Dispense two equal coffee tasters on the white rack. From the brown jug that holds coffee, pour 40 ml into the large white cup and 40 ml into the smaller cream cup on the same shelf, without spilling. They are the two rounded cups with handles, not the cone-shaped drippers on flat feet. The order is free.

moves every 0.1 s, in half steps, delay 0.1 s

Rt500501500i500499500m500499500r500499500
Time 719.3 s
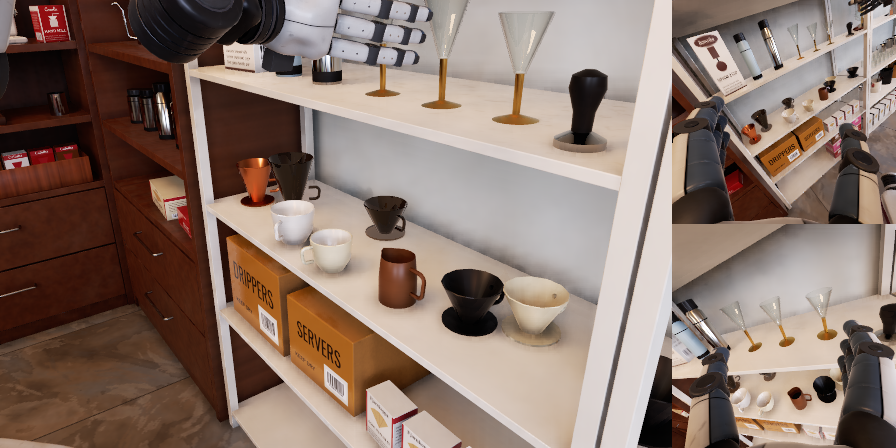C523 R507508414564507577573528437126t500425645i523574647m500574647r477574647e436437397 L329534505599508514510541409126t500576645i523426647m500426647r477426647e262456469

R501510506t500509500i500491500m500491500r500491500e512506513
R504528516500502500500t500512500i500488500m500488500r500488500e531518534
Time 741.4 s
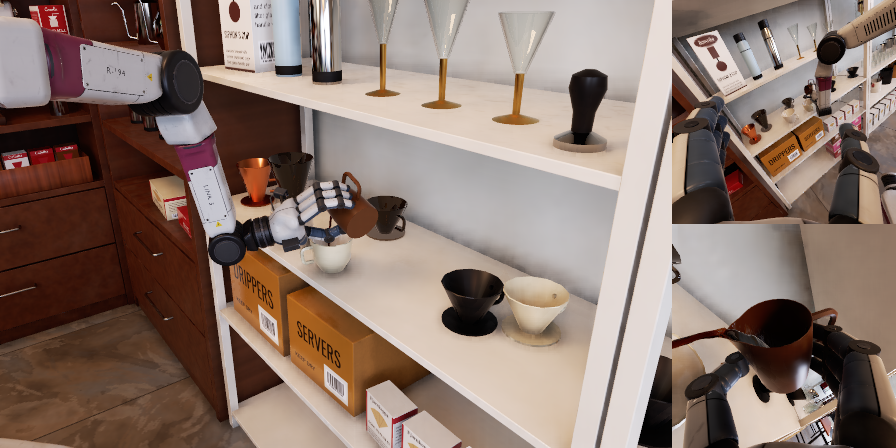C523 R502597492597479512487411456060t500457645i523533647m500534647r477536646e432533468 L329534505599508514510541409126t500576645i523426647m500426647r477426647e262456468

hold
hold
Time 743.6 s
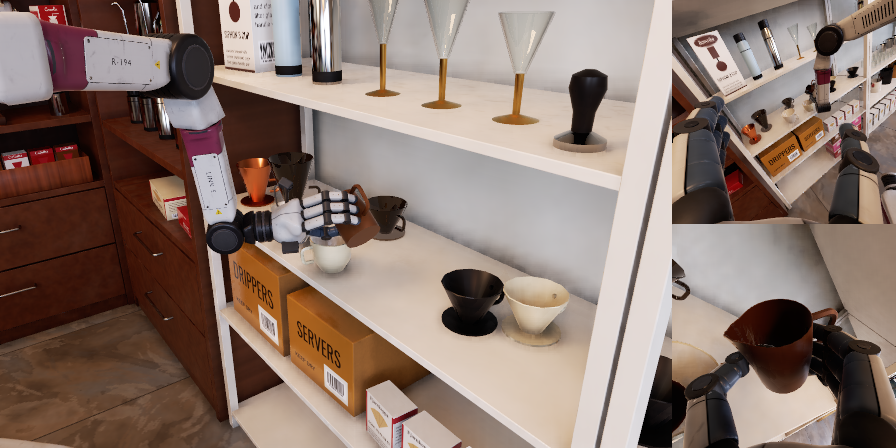C523 R504601491600496509503425434060t500457645i523533647m500534647r477536646e437526467 L329534505599508514510541409126t500576645i523426647m500426647r477426647e262456468

hold
hold
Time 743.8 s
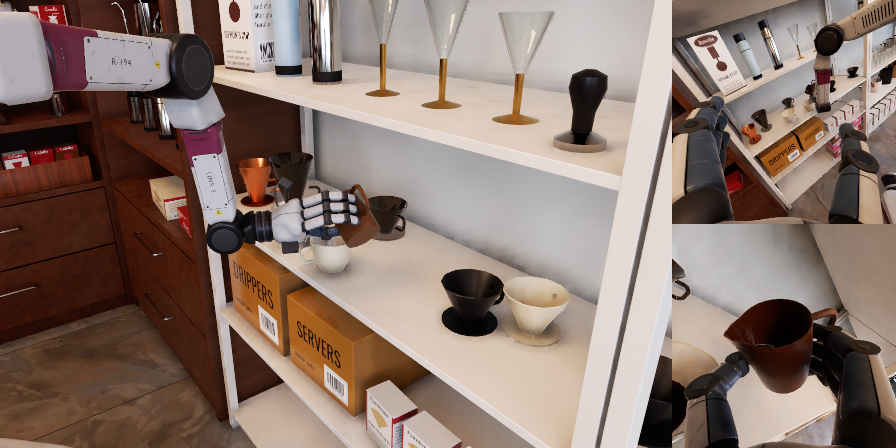C523 R504601491600496509503425434060t500457645i523533647m500534647r477536646e437526467 L329534505599508514510541409126t500576645i523426647m500426647r477426647e262456468

R503500496506500503500
R509502491511500507500
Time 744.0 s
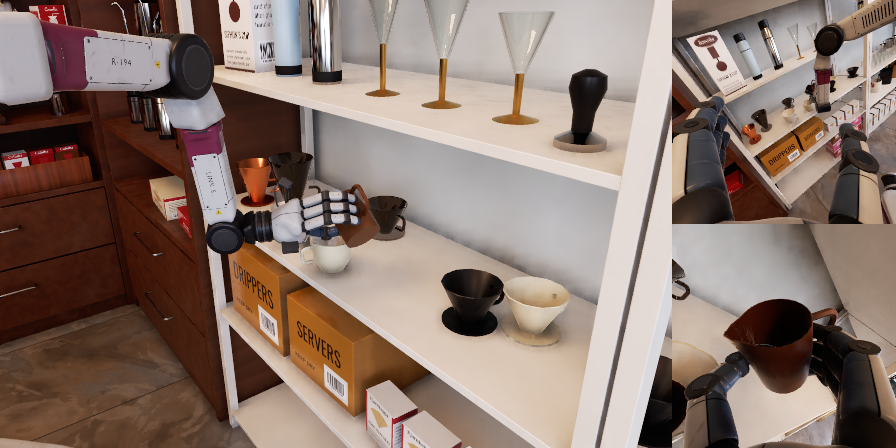C523 R504601490600496509503426433060t500457645i523533647m500534647r477536646e437526467 L329534505599508514510541409126t500576645i523426647m500426647r477426647e262456468

R516504486515500510500
R520506481520500514500
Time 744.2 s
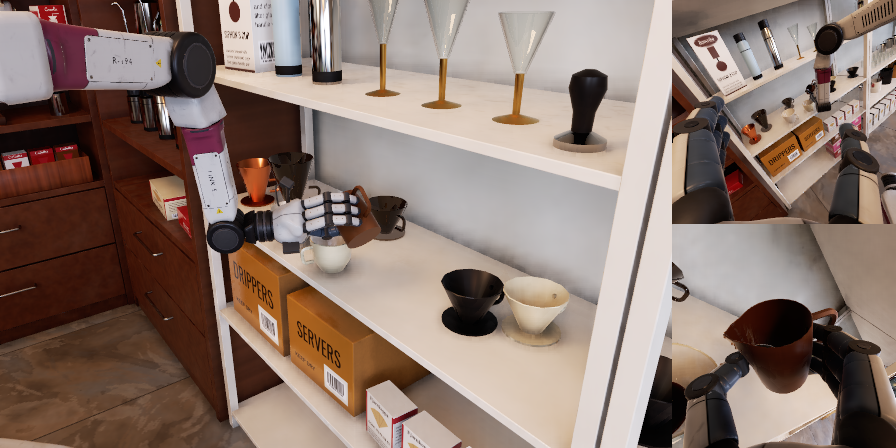C523 R505601490600498509505428431060t500457645i523533647m500534647r477536646e438525467 L329534505599508514510541409126t500576645i523426647m500426647r477426647e262456468

R525508479524500517500
R527508476527500521500
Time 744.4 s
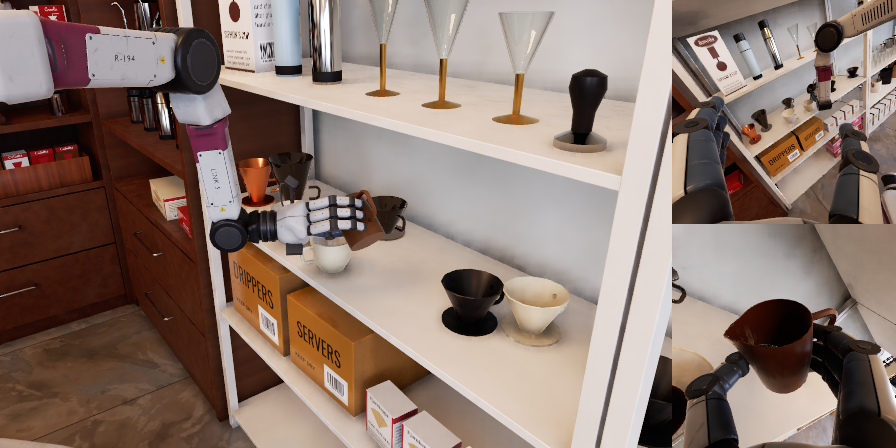C523 R507602487600504509509436424060t500457645i523533647m500534647r477536646e442522465 L329534505599508514510541409126t500576645i523426647m500426647r477426647e262456468

R529510474527500521500
R529508474529500520500
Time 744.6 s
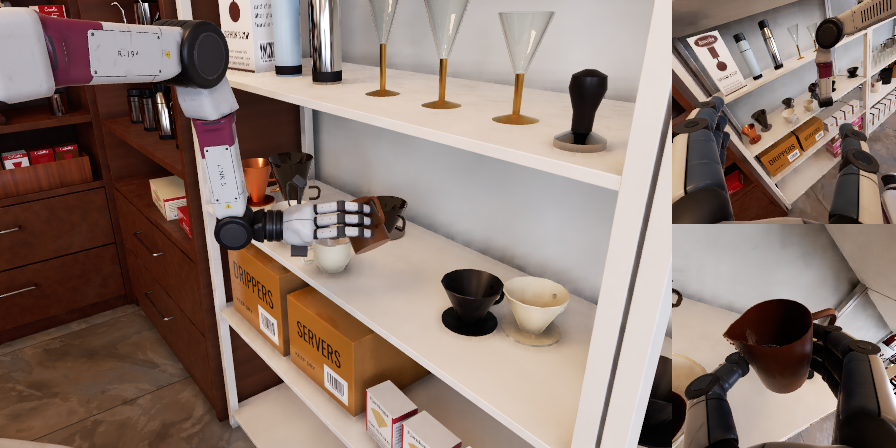C523 R511604485599511509514445418060t500457645i523533647m500534647r477536646e447519462 L329534505599508514510541409126t500576645i523426647m500426647r477426647e262456468

R531510474529500520500
R529512474529500520500
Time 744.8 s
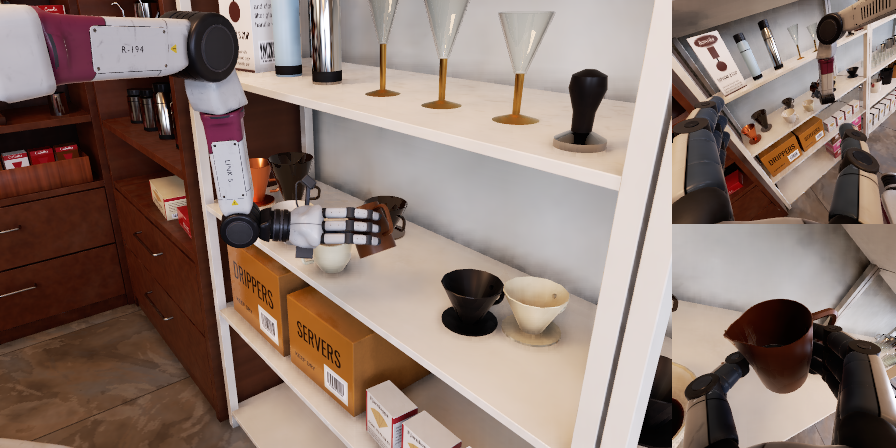C523 R513605483598515510517452414060t500457645i523533647m500534647r477536646e449518461 L329534505599508514510541409126t500576645i523426647m500426647r477426647e262456468

R529514474529500520500
R527518474527500521500e535486471
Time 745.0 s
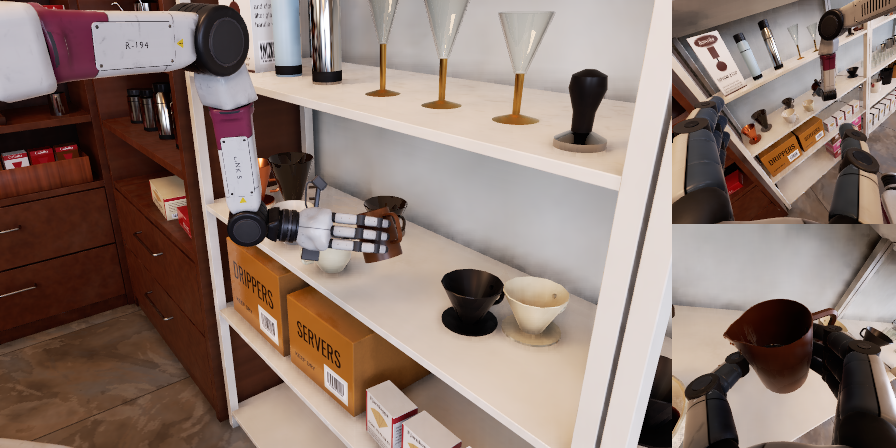C523 R516606480597521513520463409060t500457645i523533647m500534647r477536646e453516458 L329534505599508514510541409126t500576645i523426647m500426647r477426647e262456468

R527526474527500521500
R525534477527500519500
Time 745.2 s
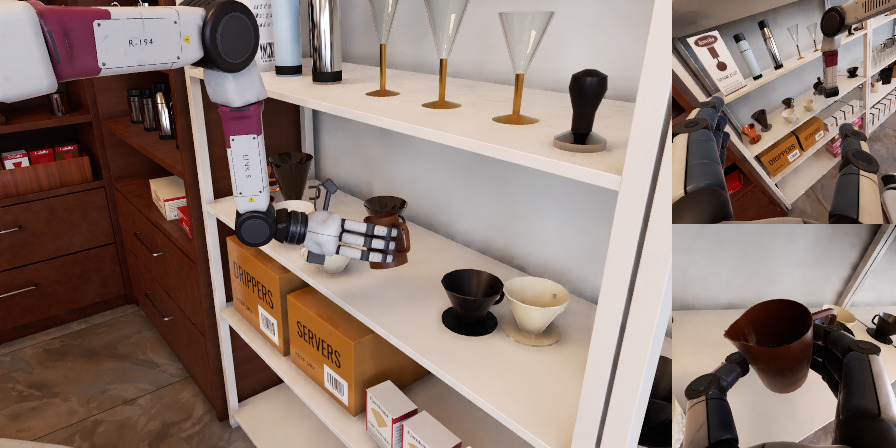C523 R519608477595527515522474406060t500457645i523533647m500534647r477536646e457514454 L329534505599508514510541409126t500576645i523426647m500426647r477426647e262456469

R520546481524500515500
R515552488520498514500
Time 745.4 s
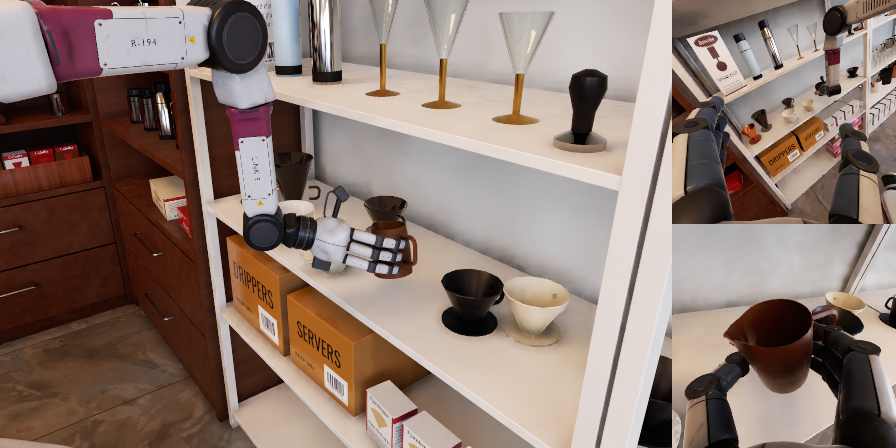C523 R522612475593533518523485404060t500457645i523533647m500534647r477536646e461515451 L329534505599508514510541409126t500576645i523426647m500426647r477426647e262456469

R509548493513498510500
R505540493509500507500
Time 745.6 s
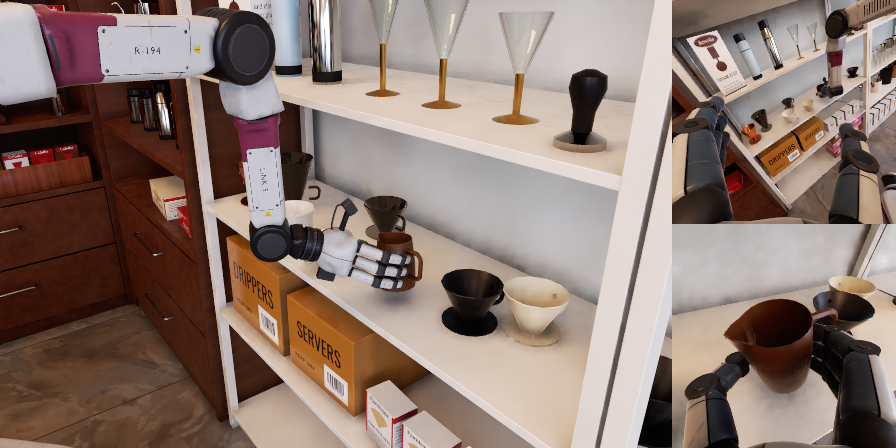C523 R523618474591536521524494403060t500457645i523533647m500534647r477536646e463519449 L329534505599508514510541409126t500576645i523426647m500426647r477426647e262456469

R502526498504500503500
R500514498502500502500
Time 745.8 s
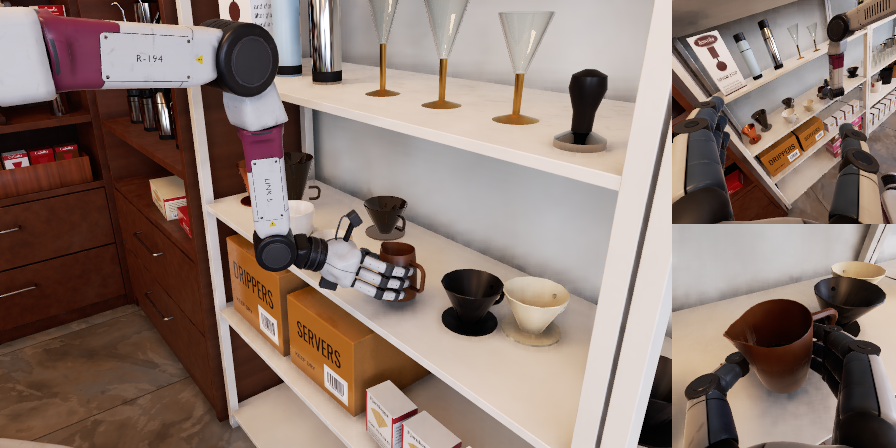C523 R524623473590537522524499403060t500457645i523533647m500534647r477536646e464524447 L329534505599508514510541409126t500576645i523426647m500426647r477426647e262456469

R498506498
hold
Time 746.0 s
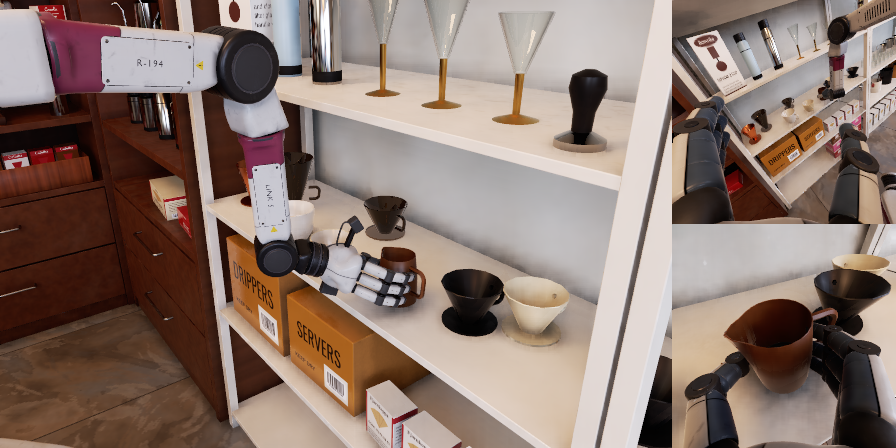C523 R524624473590538522524499403060t500457645i523533647m500534647r477536646e464524447 L329534505599508514510541409126t500576645i523426647m500426647r477426647e262456469

R500500500
hold
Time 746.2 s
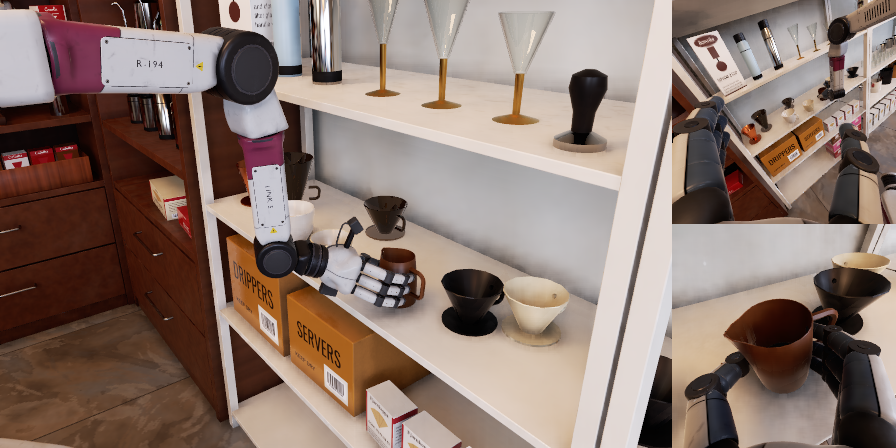C523 R524624473590538522524500403060t500457645i523533647m500534647r477536646e464524447 L329534505599508514510541409126t500576645i523426647m500426647r477426647e262456469

Rt500524496i500488498m500487498r500488498
Rt500510499i500495499m500495499r500495499
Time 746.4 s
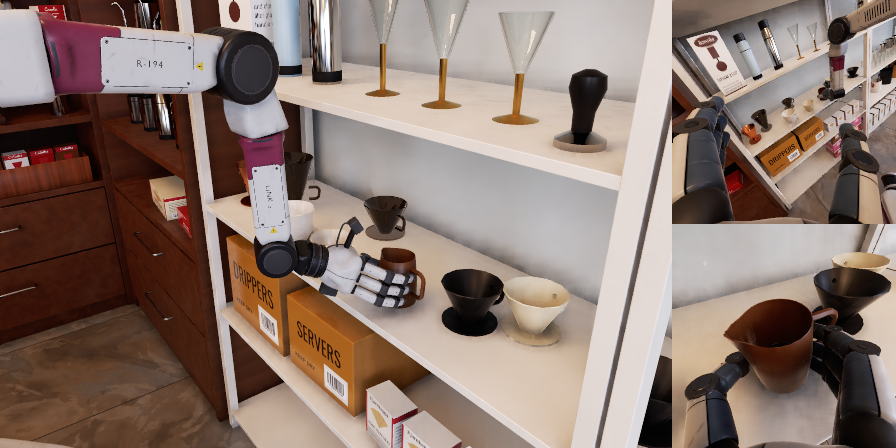C523 R524624473590538522524500403060t500457645i523533647m500534647r477536646e464524447 L329534505599508514510541409126t500576645i523426647m500426647r477426647e262456469

Rt500499500i500501500m500501500r500501500
Rt500498500i500502500m500502500r500502500
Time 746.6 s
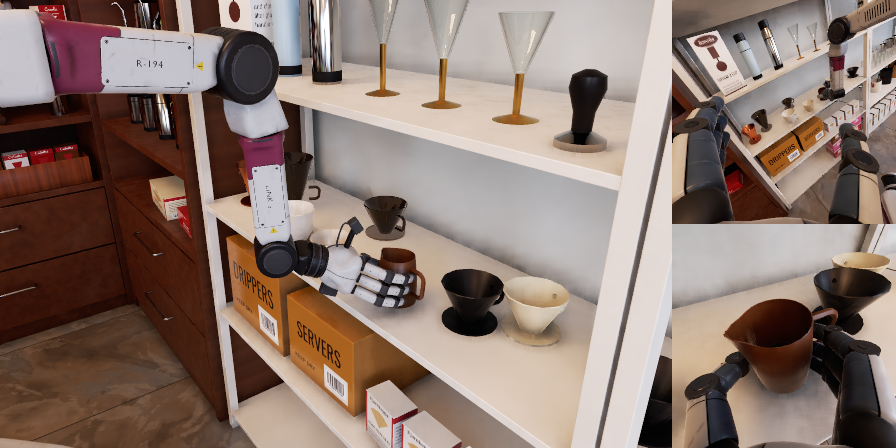C523 R524624473590538522524500403060t500457645i523533647m500535647r477536646e464524447 L329534505599508514510541409126t500576645i523426647m500426647r477426647e262456469

Rt500497500i500503500m500503500r500503500
Rt500496500i500504500m500504500r500504500
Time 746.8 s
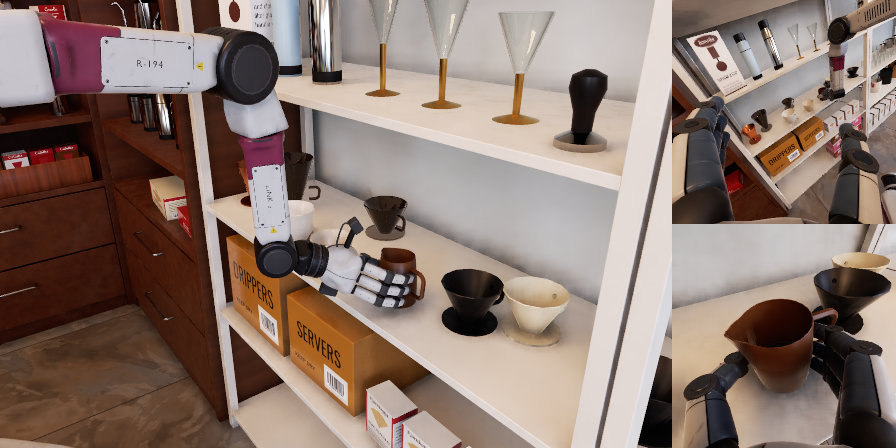C523 R524624473590538522524500403063t500455645i523535647m500536647r477537646e464524447 L329534505599508514510541409126t500576645i523426647m500426647r477426647e262456469

Rt500490500i500514500m500513500r500511500
Rt500489500i500517500m500515500r500514500
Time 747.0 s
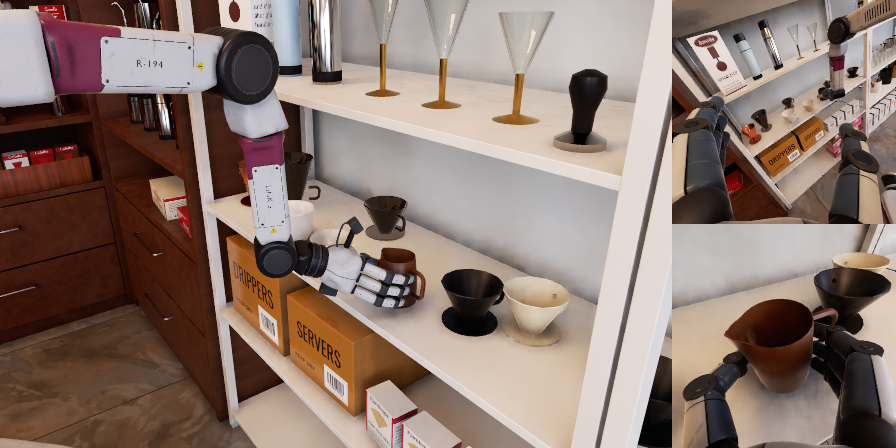C523 R524624473590538522524499403066t500454645i523536647m500538647r477539646e464524447 L329534505599508514510541409126t500576645i523426647m500426647r477426647e262456469

Rt500493500i500513500
Rt500498500
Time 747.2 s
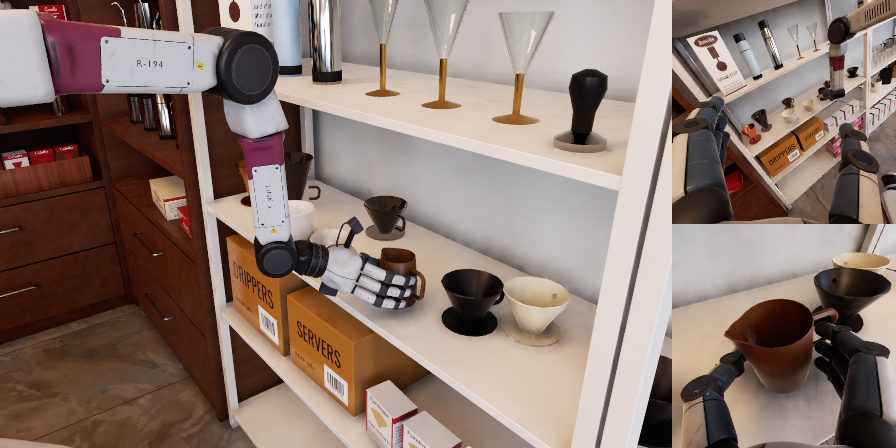C523 R524624473590538522524499403082t500448645i523546647m500547647r477547647e464524447 L329534505599508514510541409126t500576645i523426647m500426647r477426647e262456469

R500502500
hold
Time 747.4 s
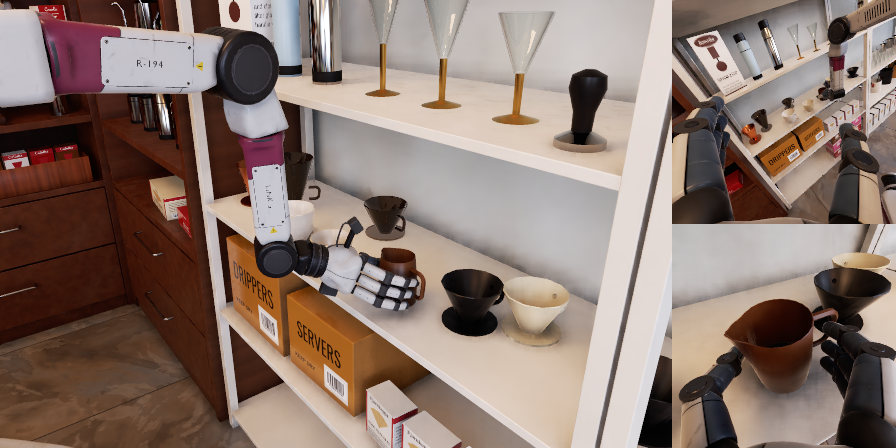C523 R524624473590538522524499403089t500445645i523552647m500552647r477552647e464524447 L329534505599508514510541409126t500576645i523426647m500426647r477426647e262456469

hold
hold
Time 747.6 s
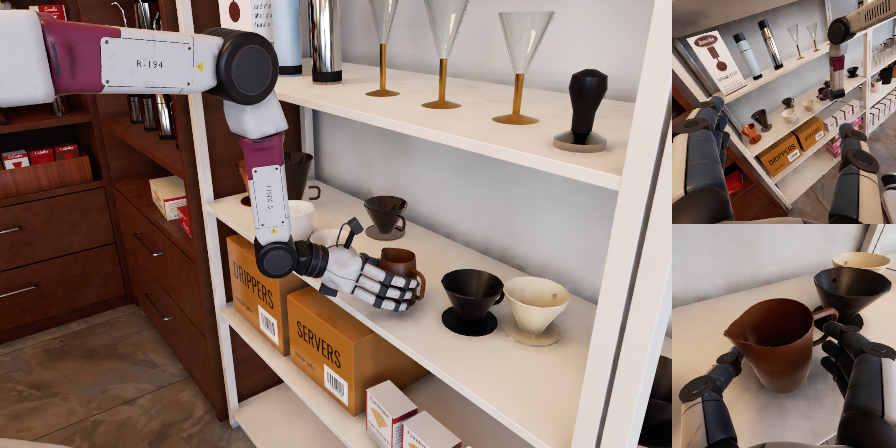C523 R524625473590538522524499403089t500445645i523552647m500552647r477553646e464524447 L329534505599508514510541409126t500576645i523426647m500426647r477426647e262456469

hold
R490494497
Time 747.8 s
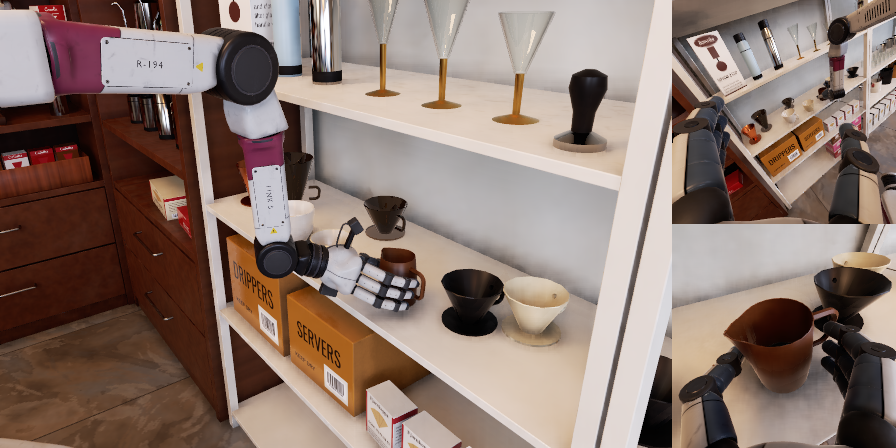C523 R524625473590538522524499403089t500445645i523552647m500552647r477553646e464524447 L329534505599508514510541409126t500576645i523426647m500426647r477426647e262456469

R475486495
R461476491500498502500
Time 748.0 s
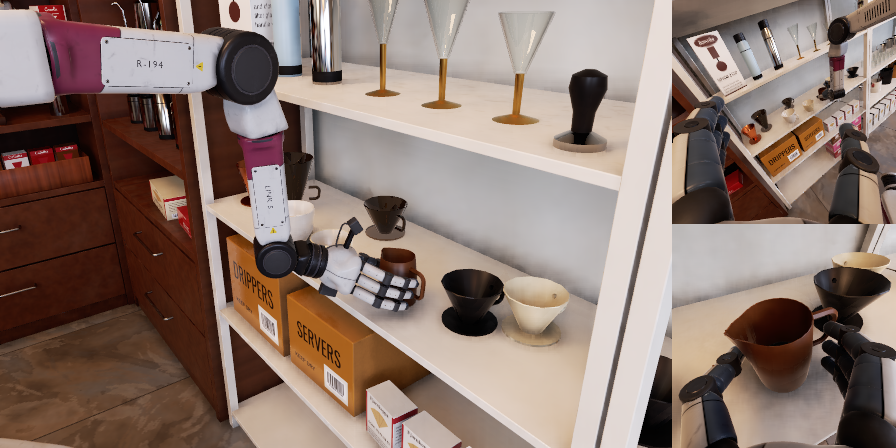C523 R523624473590538522524499403089t500445645i523552647m500552647r477553646e464524447 L329534505599508514510541409126t500576645i523426647m500426647r477426647e262456469

R450468486
R443458483499498504500
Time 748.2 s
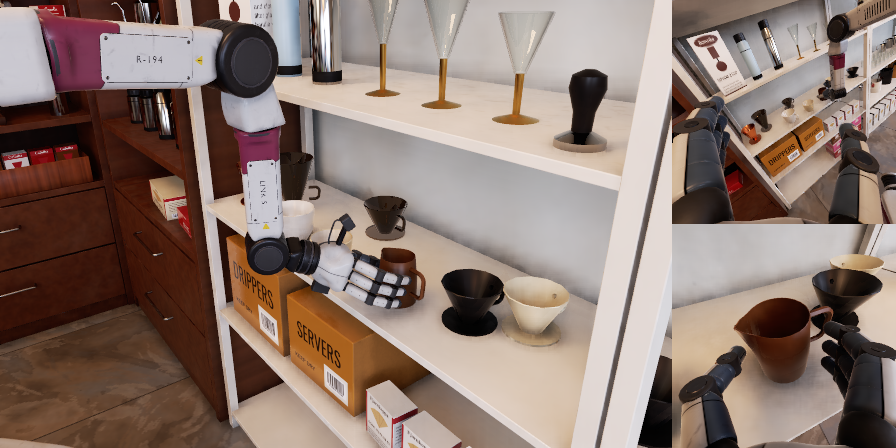C523 R519622472589538523525500403089t500445645i523552647m500552647r477553646e464521448 L329534505599508514510541409126t500576645i523426647m500426647r477426647e262456469

R439452482499494508500
R439444478497492510500
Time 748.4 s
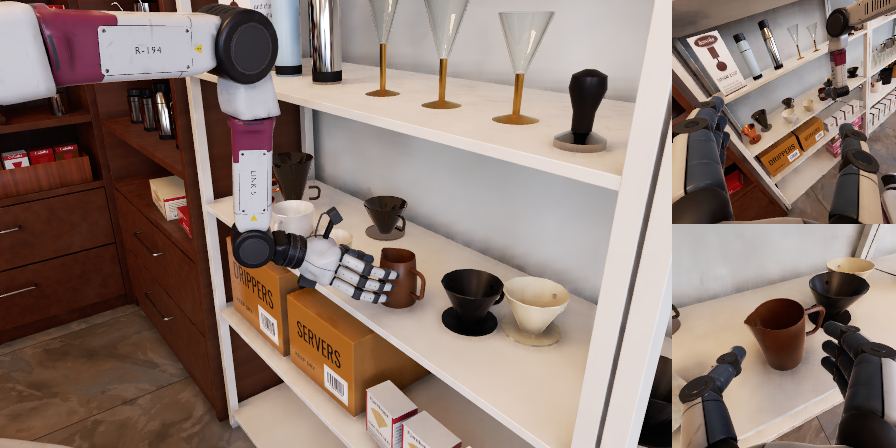C523 R512616469588541524527500404089t500445645i523552647m500552647r477553646e465512447 L329534505599508514510541409126t500576645i523426647m500426647r477426647e262456469

R443442477496490515500
R451444478494490515500e501422480
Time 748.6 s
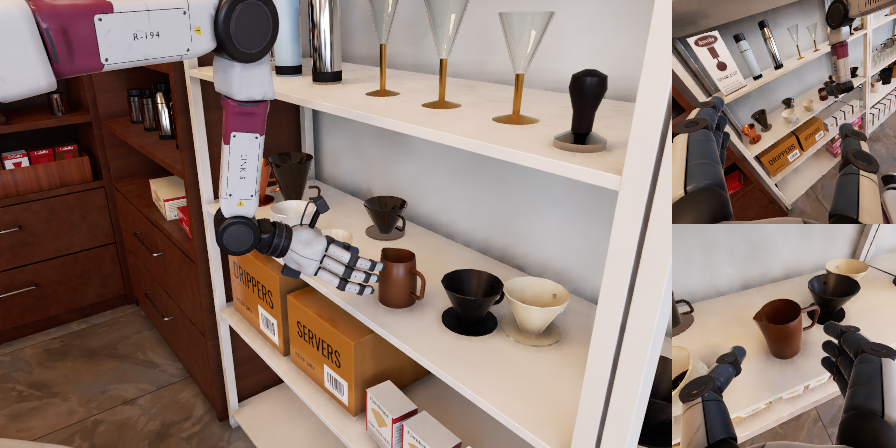C523 R505610467585545527530500405089t500445645i523552647m500552647r477553646e466503445 L329534505599508514510541409126t500576645i523426647m500426647r477426647e262456469

R457452481496490513500
R464460487497492510500
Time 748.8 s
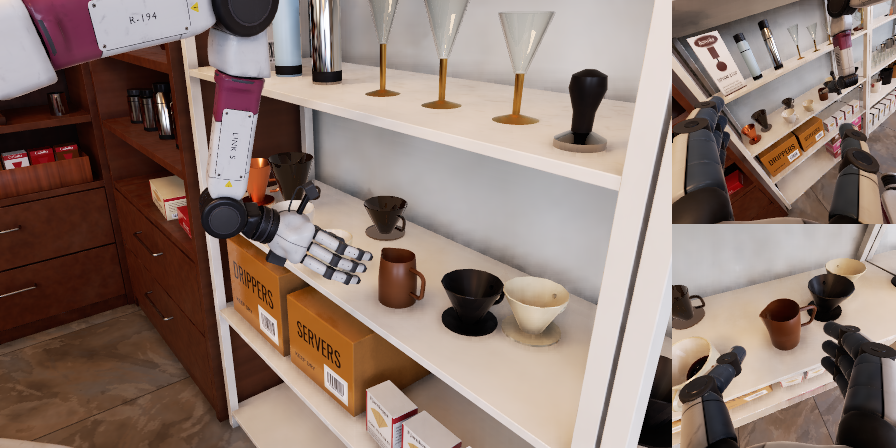C523 R501606465582549529533500406089t500445645i523552647m500552647r477553646e466499444 L329534505599508514510541409126t500576645i523426647m500426647r477426647e262456469

R472470489497494508500
R485484494
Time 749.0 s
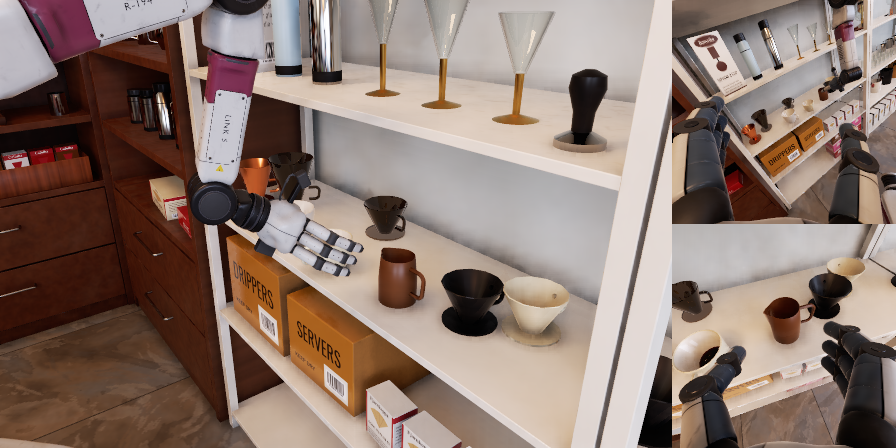C523 R497601464579553531536500407089t500445645i523552647m500552647r477553646e466493441 L329534505599508514510541409126t500576645i523426647m500426647r477426647e262456468

R496494499
hold
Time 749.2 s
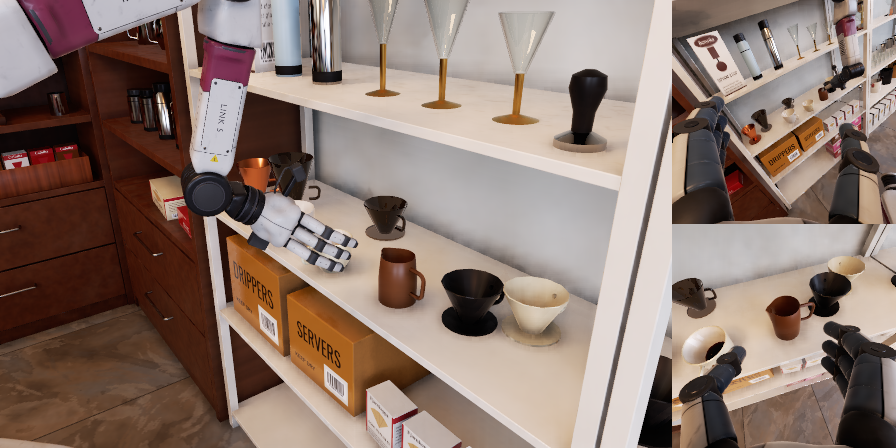C523 R495599463578554531537500407089t500445645i523552647m500552647r477553646e466490440 L329534505599508514510541409126t500576645i523426647m500426647r477426647e262456468

hold
hold
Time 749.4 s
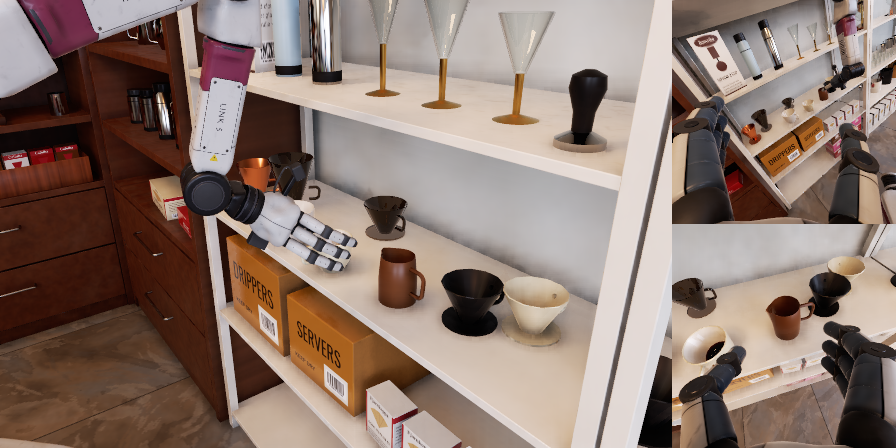C523 R495599463578554531537500407089t500445645i523552647m500552647r477553646e466490440 L329534505599508514510541409126t500576645i523426647m500426647r477426647e262456468

hold
hold
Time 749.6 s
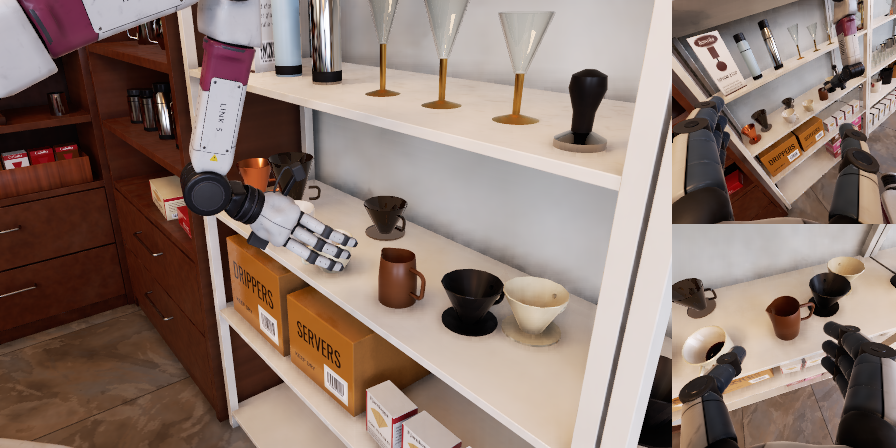C523 R495599463578554531537500407089t500445645i523552647m500552647r477553646e466490440 L329534505599508514510541409126t500576645i523426647m500426647r477426647e262456468

hold
hold
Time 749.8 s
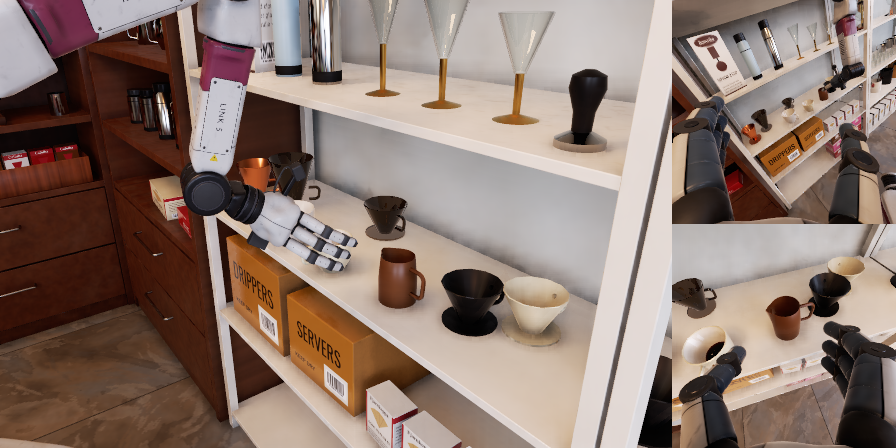C523 R495599463578554531537500407089t500445645i523552647m500552647r477553646e466490440 L329534505599508514510541409126t500576645i523426647m500426647r477426647e262456468

hold
hold
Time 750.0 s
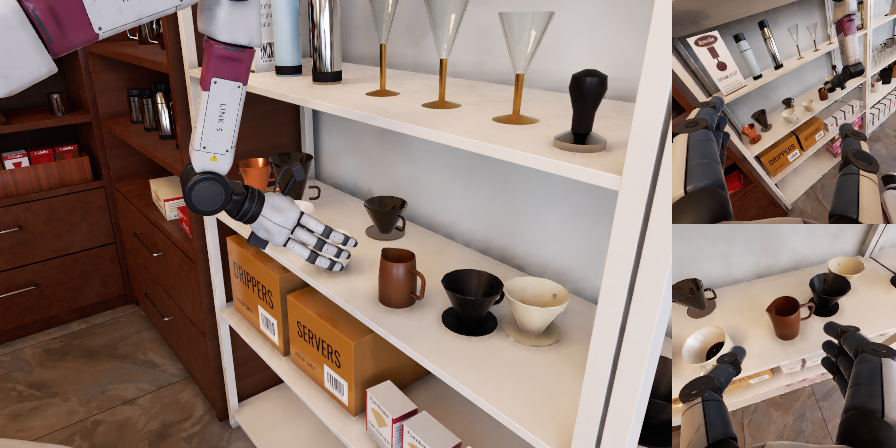C523 R495599463578554531537500407089t500445645i523552647m500552647r477553646e466490440 L329534505599508514510541409126t500576645i523426647m500426647r477426647e262456468

hold
hold
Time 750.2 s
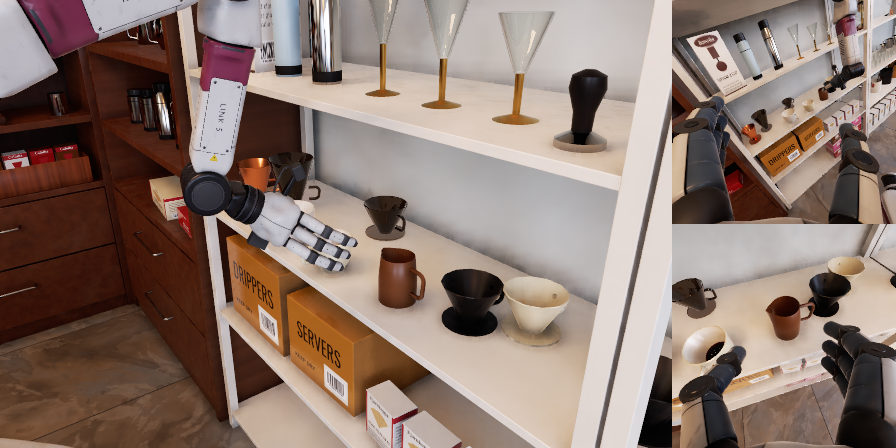C523 R495599463578554531537500407089t500445645i523552647m500552647r477553646e466490440 L329534505599508514510541409126t500576645i523426647m500426647r477426647e262456468

hold
hold
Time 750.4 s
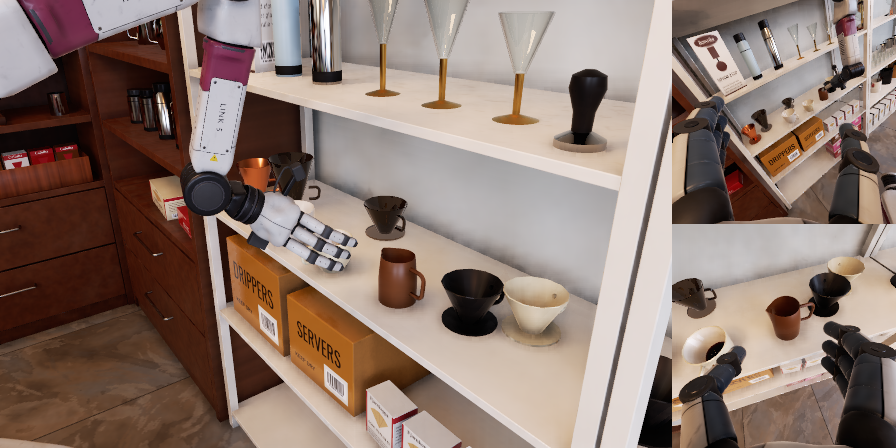C523 R495599463578554531537500407089t500445645i523552647m500552647r477553646e466490440 L329534505599508514510541409126t500576645i523426647m500426647r477426647e262456468

hold
hold
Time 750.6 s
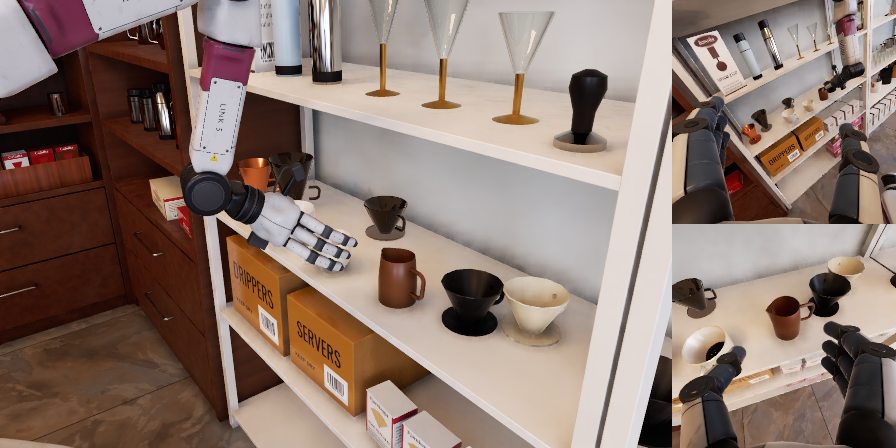C523 R495599463578554531537500407089t500445645i523552647m500552647r477553646e466490440 L329534505599508514510541409126t500576645i523426647m500426647r477426647e262456468

done
